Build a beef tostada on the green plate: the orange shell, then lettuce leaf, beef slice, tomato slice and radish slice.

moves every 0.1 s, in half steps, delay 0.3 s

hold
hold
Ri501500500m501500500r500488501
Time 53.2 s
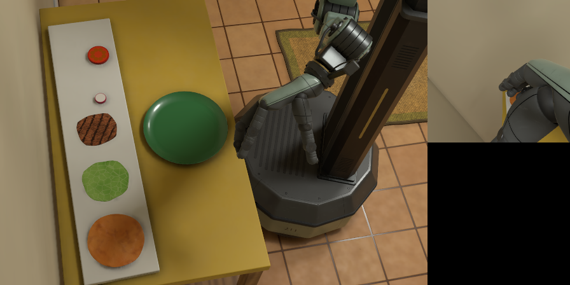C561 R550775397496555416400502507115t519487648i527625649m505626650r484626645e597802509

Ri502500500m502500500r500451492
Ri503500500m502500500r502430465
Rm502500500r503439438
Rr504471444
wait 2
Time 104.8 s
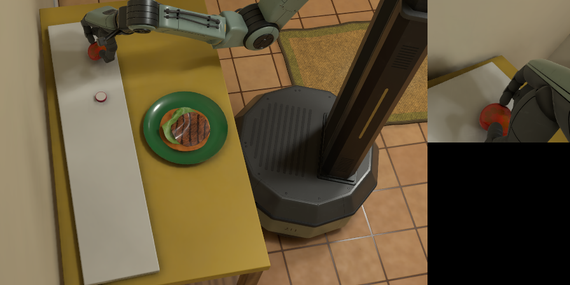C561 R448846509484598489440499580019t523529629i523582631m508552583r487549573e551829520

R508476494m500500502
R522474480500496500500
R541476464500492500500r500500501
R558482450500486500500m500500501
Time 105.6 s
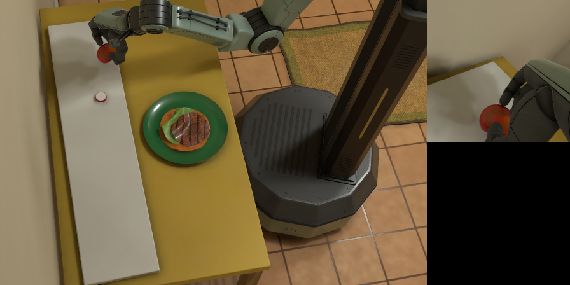C561 R456840501484598488435499576019t523529629i523583631m508552587r487549578e555830517

R576502434500474497500
R576502434499474498500
R575500436499474498500
R575500436499474498500
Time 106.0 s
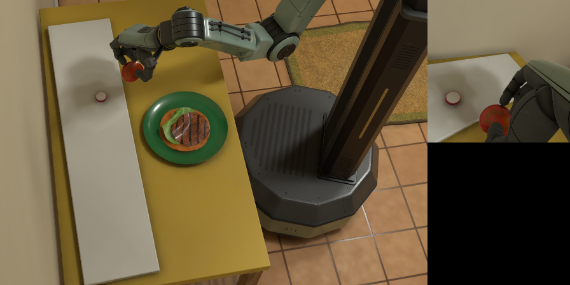C561 R473839487486598486424499565019t523529629i523583631m508552588r487549578e566835516

R573504434499474498500
R573510434499478498500
R571516438499480498500
R561524448499484498500
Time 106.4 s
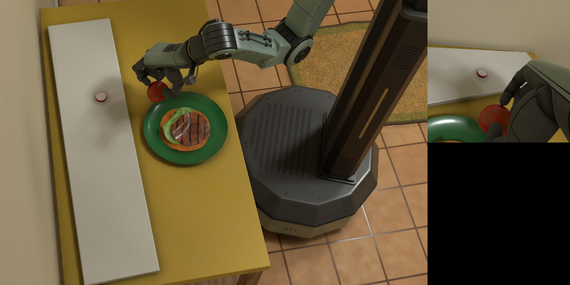C561 R492839471490598483411499546019t523529629i523583631m508552588r487549578e578838515

R547530460499488498500
R530530474499492498500
R517528486
R509522491500498500500
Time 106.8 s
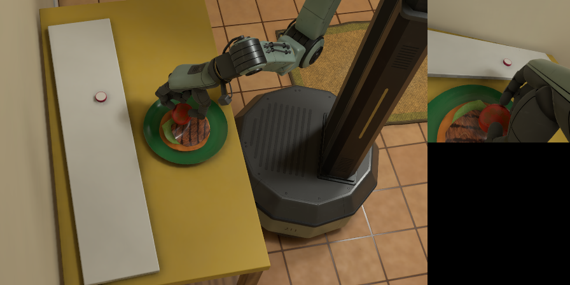C561 R506843459492598482406499535019t523529629i523583631m508552588r487549578e584840516

R505518494500498500500
R503512498
hold
hold
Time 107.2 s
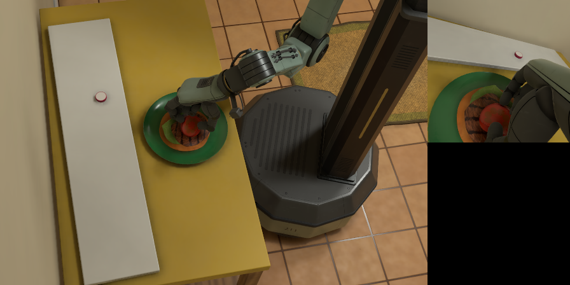C561 R510849455493598482405499531019t523529629i523583631m508552588r487549578e587841518

hold
R500498500t499500501i500499500r500500501
R500496500t498496504i499503503m500500501
R499494498t497491507i498509506m500500502r500499502
R499490498t497491506i498511507
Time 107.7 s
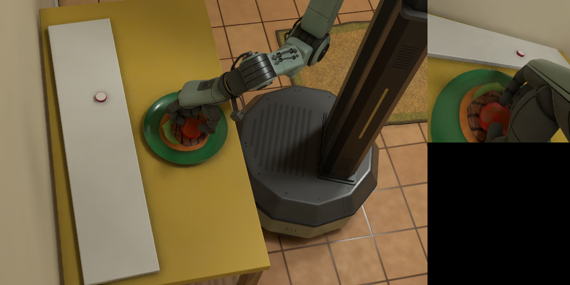C561 R511850455494598482405499531019t523529629i523583631m508552588r487549578e588841518

R500486500t497493504
R501484502t498496503
hold
hold
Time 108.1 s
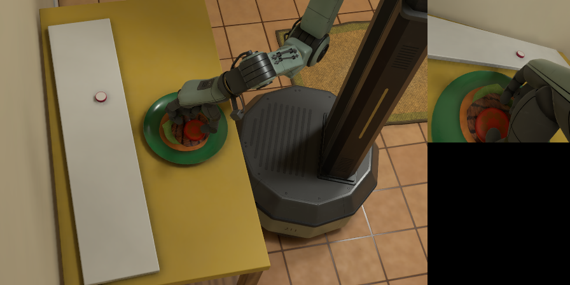C561 R511849455494598482405499531031t520522635i521591637m508552589r487548580e587841518

Rt502500500
hold
hold
R508498497501500504500
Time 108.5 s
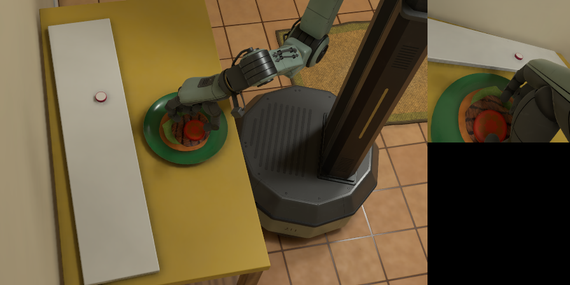C561 R511847455494598482405499531037t518518638i520595639m508552590r487548580e587841517

R514498492502500510500
R517502493505500514500
R515508494506500515500
R509512496505500514500
R503512498502500510500
